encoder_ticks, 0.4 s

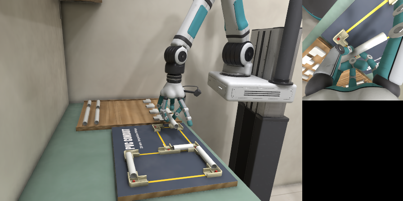R joints -35 19 130 -1 31 23, 387 228 80, 1 0 -100, 98 22 1, 28, tips 0 -9 146, 111 -36 130, 17 23 146, -17 23 146, 20 6 93. Torso joints 728. Base. Camera 468 1035 387, 1 -96 -28, -100 -1 3
1650,2262,3523,2038,2402,2309,28,0,-9,146,111,-36,130,17,23,146,-17,23,146,20,6,93,728,0,0,2048

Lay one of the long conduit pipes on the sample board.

1528,2274,3540,2053,2375,2418,13,0,-3,143,112,-37,129,14,17,144,-14,18,144,20,6,93,728,0,0,2048
